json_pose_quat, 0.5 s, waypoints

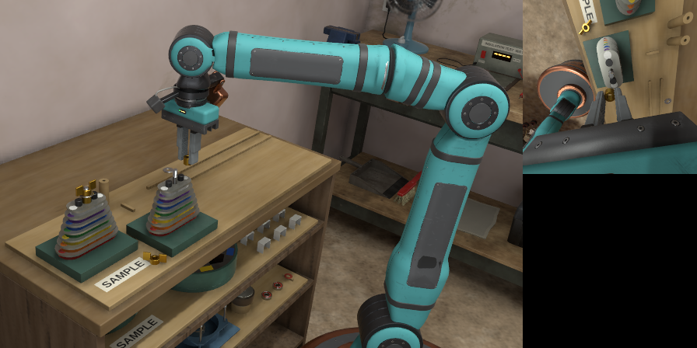R 453 316 191, 0 -1 -100, 99 11 0, 18. Camera -362 1136 772, 53 -71 -47, -76 -64 10
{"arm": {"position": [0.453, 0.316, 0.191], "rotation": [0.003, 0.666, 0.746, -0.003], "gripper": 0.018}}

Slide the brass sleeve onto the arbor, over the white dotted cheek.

{"arm": {"position": [0.460, 0.346, 0.190], "rotation": [0.001, 0.667, 0.745, -0.003], "gripper": 0.000}}
